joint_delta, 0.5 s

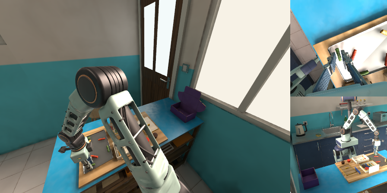R joints -16 32 19 113 -17 37 -37, 408 236 48, -1 0 -100, 99 -13 -1, 21. Torso joints 346. Base. Camera -1 91 687, 75 -42 -51, -49 -87 0

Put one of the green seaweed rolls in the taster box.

R500500500500500500500491 B500500500
